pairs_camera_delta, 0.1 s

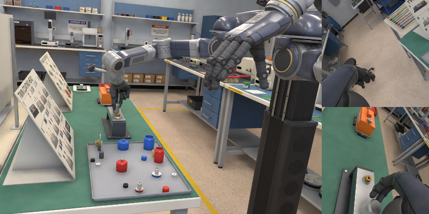R -200 -7 1301, -8 96 25, 15 -24 96, 35, tips 15 21 124, 24 72 125, 6 72 125, -10 40 61, -21 39 57. L 147 -46 559, -8 96 26, 96 0 28, 96, tips 15 12 123, 21 -106 124, 4 -106 125, -13 -107 122, -28 -104 102. Base. Camera 1314, 8 -96 -26

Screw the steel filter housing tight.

R: position x=+0 y=-1 z=+0 rotation rx=+2.0 ry=-23.6 rz=-6.4 grip=+1 thumb thumb_x=+1 thumb_y=-1 thumb_z=+0 middle middle_x=+1 middle_y=+1 middle_z=+0 ring ring_x=+0 ring_y=+0 ring_z=+2 little little_x=+0 little_y=+0 little_z=+1 | L: position x=+0 y=+0 z=+0 rotation rx=-0.1 ry=+0.0 rz=+0.0 | base forward=+0 left=+0 turn_left=+0.0
